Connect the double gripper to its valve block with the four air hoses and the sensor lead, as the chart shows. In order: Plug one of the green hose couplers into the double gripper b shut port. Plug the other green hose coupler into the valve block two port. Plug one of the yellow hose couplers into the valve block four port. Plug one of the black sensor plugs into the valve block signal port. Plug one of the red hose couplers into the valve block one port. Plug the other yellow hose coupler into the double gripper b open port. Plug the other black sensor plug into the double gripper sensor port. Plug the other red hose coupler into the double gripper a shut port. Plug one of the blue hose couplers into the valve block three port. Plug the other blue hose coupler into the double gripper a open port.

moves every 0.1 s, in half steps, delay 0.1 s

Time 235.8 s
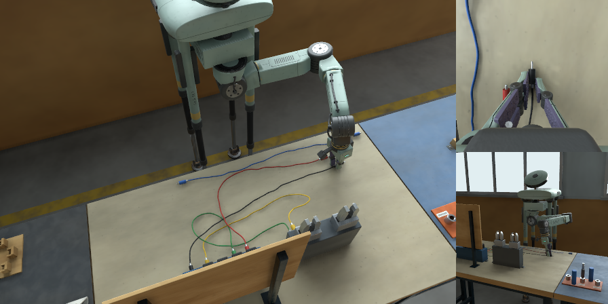C552 R595765434516598508537501407012e583706520

R500496500
R501486498
R501472498499502498500
R497460495497504497500
R492456492491508494500
R489456487488514491500
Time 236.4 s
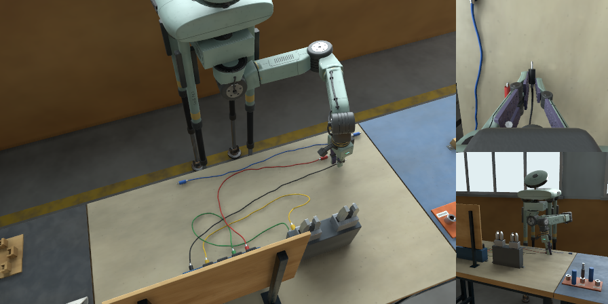C552 R595758433518598505536498407012e583704521

R485460479483520487500e493486525
R482464475479524484500
R480468472478526482500
R480468474480526480500
R480468472481526478500
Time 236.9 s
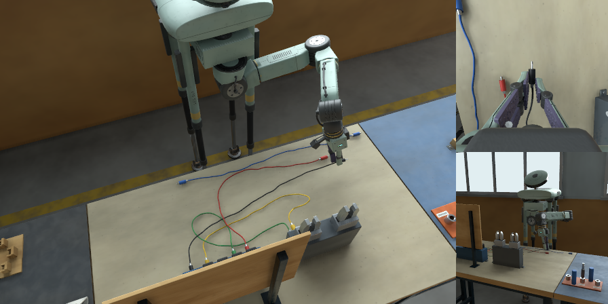C552 R590749427531594484515479403012e581702527

R480470474481524478500
R480468472479526476500
R480468472482526475500e494500521
R478472472486524476500e496496514
R475476469490526477500e499496504
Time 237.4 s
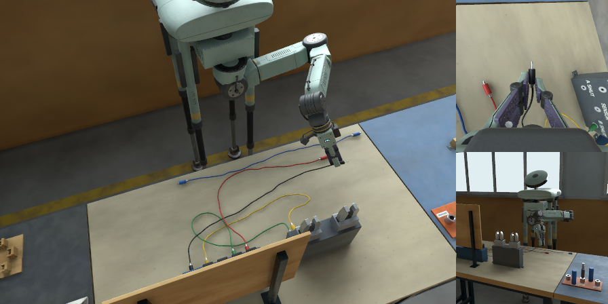C552 R585740420543582461487463408012e580702531

R472482466495528480500e501494490
R470488463501530482500e503492482
R465496460506532483500e505488472
R463500459510532486500e505486464
R464500457512534487500e504482462
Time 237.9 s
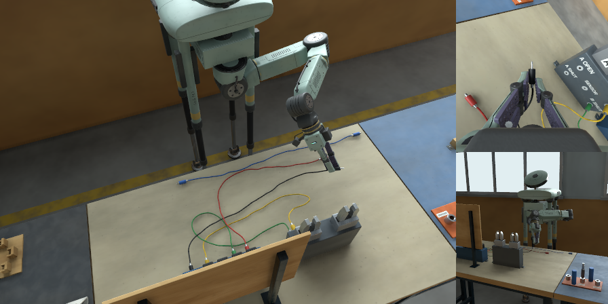C552 R577737411545574449457468416012e581699525

R466500458512534485500
R465500460512532487500
R465502462515532489500
R468506465520530495500
R471508470523526498500
